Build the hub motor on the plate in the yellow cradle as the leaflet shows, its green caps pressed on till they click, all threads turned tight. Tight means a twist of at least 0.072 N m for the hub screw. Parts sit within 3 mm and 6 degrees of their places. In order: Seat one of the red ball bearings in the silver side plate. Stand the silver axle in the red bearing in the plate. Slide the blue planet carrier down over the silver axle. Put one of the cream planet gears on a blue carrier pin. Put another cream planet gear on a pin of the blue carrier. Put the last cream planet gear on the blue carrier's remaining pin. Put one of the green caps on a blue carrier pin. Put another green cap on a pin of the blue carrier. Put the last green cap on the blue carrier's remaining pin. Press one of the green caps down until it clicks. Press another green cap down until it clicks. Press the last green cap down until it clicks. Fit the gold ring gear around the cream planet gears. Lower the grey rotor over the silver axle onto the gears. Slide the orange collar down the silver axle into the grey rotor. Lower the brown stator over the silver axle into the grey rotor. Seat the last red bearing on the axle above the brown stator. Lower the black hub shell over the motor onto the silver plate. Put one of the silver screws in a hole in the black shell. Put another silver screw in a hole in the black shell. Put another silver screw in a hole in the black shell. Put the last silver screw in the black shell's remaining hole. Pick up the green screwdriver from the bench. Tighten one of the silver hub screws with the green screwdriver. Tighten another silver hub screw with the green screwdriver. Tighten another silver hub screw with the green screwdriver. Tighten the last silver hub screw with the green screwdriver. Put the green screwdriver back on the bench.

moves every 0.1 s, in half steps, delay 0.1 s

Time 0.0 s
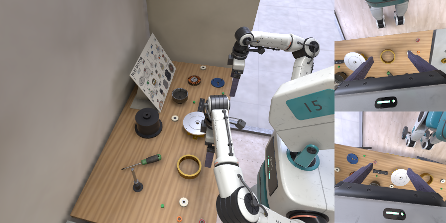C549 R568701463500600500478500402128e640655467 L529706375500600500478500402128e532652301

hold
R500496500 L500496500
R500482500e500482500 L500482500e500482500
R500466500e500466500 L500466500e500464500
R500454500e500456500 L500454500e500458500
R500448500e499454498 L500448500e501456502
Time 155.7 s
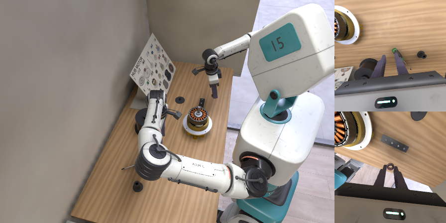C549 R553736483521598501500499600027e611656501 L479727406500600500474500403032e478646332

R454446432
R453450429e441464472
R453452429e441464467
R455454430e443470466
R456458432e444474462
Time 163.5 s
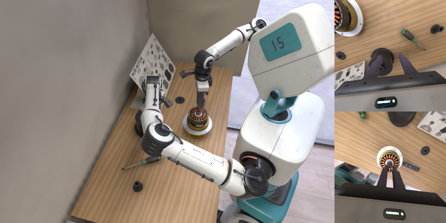C549 R526714447500600500500500600017e588642488 L468727431492600505449500414062e481649352

R503504563 L463508589509530513500
R504512578 L467512576508526510500
R507518589 L475518553507518506500
R505522597 L484520535505510504500
R504526599 L491512516503504503500
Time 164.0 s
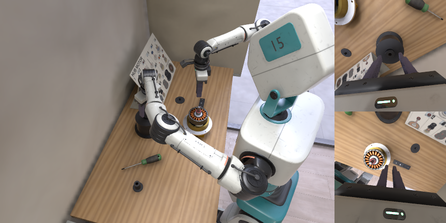C549 R528716467500600499500501600017e597646494 L460730451486598513430500428062e486658369

R506528599e529520516 L498504506501502502500
R507528597
R506526593
R504524584
R504522569
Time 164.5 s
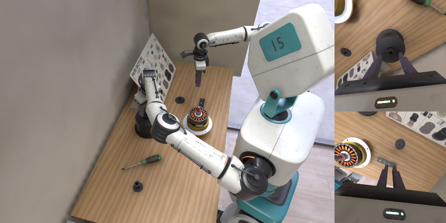C549 R530724494500600499500501600017e604653499 L460731453485598515429500429062e487659370

R502516552
R502512538
R501506521
hold
hold
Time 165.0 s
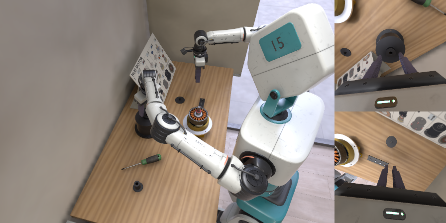C549 R530727505500600500500500600017e605657500 L459731453485598515429500429062e487659370

hold
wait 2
L500502500
R499500498
hold
hold
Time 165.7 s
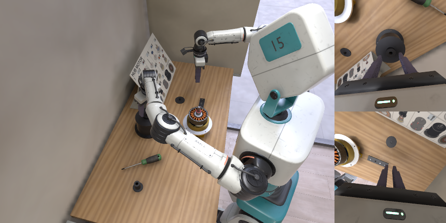C549 R530727505500600500500500600017e605657500 L459731453485598515429500429062e487659370

hold
L496520501
L493538502
L496542501
L498534499e499510504
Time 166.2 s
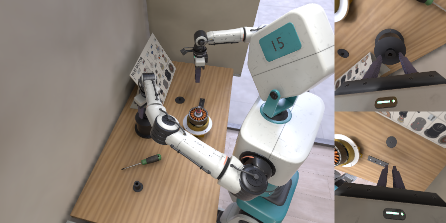C549 R530727504500600500500500600017e605657500 L459737453485598515429500429062e486662371

L500518500
hold
hold
L498500499500500500460
L500500500500500500460
L500500500500500500460
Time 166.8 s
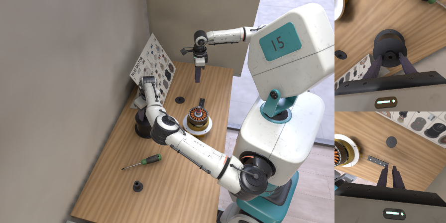C549 R530727504500600500500500600017e605656500 L458740453485598515429500429062e486663371

L500500500500500500460
L500500500500500500490
L500500500500500500490
L500498500500500500490
L500484500
L502466501
L508442500
